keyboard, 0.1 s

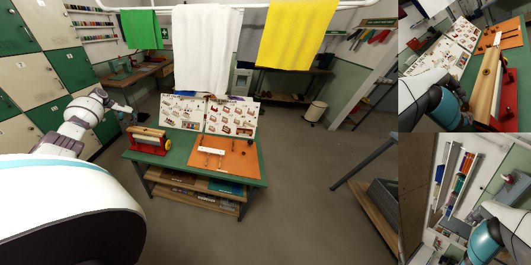R 648 338 -165, 24 -15 96, 97 -4 -25, 119, tips 21 -14 152, 30 130 154, 6 130 155. L -500 558 796, -1 100 0, -88 0 -47, 17, tips 25 -39 153, 29 -83 154, 5 -70 153. Base. Head 37 39. Camera 749, 0 63 78, 100 0 0

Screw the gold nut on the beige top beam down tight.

L> x1 middle 0 -1 -1
